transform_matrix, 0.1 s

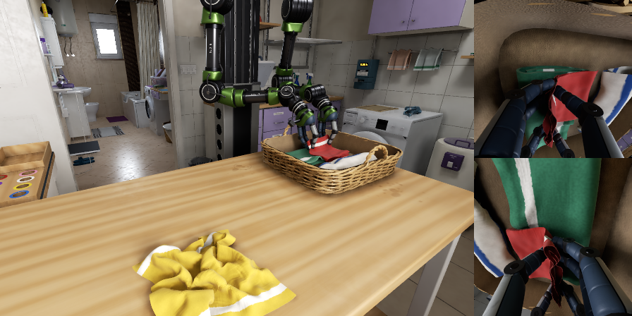R 442 21 940, 29 14 -95, -96 0 -29, 0, tips 0 -7 147, 12 6 148, -12 6 147. L 443 128 940, 29 -14 -95, 96 0 29, 0, tips 0 8 147, 12 -6 148, -12 -7 148. Base. Camera 1120 -763 1263, -79 49 -36, 52 85 0
right matrix: 0.041 -0.956 0.289 0.442 -0.990 0.000 0.138 0.021 -0.132 -0.292 -0.947 0.940; gripper: 0.000; thumb: 0.000 -0.007 0.147; index: 0.012 0.006 0.148; middle: -0.012 0.006 0.147
left matrix: 0.046 0.957 0.287 0.443 0.990 -0.005 -0.141 0.128 -0.134 0.291 -0.947 0.940; gripper: 0.000; thumb: 0.000 0.008 0.147; index: 0.012 -0.006 0.148; middle: -0.012 -0.007 0.148
base: 0.000 0.000 0.000

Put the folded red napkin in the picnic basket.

right matrix: 0.040 -0.958 0.283 0.443 -0.991 -0.001 0.137 0.021 -0.132 -0.285 -0.949 0.939; thumb: 0.000 0.013 0.136; index: 0.012 -0.010 0.140; middle: -0.012 -0.008 0.141
left matrix: 0.045 0.957 0.287 0.443 0.990 -0.004 -0.141 0.128 -0.134 0.290 -0.948 0.939; thumb: 0.000 -0.011 0.137; index: 0.012 0.008 0.141; middle: -0.012 0.007 0.141
